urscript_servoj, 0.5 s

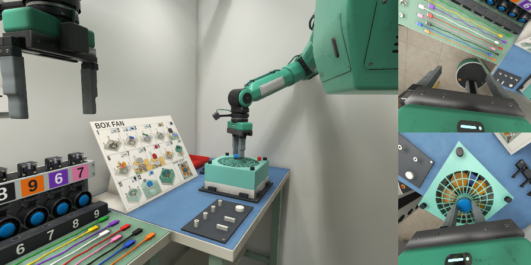R joints 15 82 -48 127 62 -69 9, 353 -408 137, 0 0 -100, 61 -79 0, 34. L joints 67 48 -64 113 79 -103 61, 529 228 322, 0 0 -100, 0 -100 0, 110. Torso joints 792. Base. Camera 228 511 336, 29 -95 -13, -96 -30 1
servoj([0.2574, 1.4276, -0.8444, 2.2123, 1.0843, -1.2057, 0.1505]) # right
rq_move(176) # right
servoj([1.1703, 0.8357, -1.1245, 1.9795, 1.3780, -1.8018, 1.0615]) # left
rq_move(0) # left
set_torso([0.792])
set_base([0.000, 0.000, 0.0000])

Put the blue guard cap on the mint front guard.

servoj([0.2476, 1.4138, -0.8526, 2.1979, 1.0658, -1.1961, 0.1501]) # right
rq_move(199) # right
set_base([0.000, 0.000, 0.0004])
